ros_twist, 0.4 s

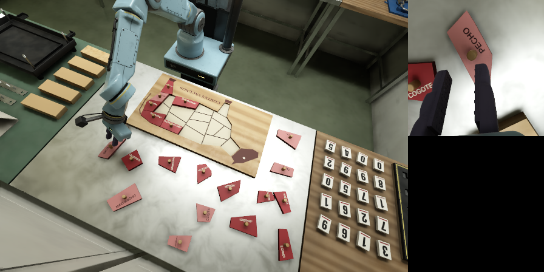R 760 0 66, 42 -18 -89, -39 -92 0, 26. Base. Camera 960 373 697, -48 -10 -87, -38 92 10

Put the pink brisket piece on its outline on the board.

twist: {linear: {x: 0.010, y: -0.011, z: -0.020}, angular: {x: 0.00, y: 0.02, z: 0.00}}
gripper: {position: 0.026}
cmd_vel: {linear: {x: 0.000, y: 0.000}, angular: {z: 0.000}}
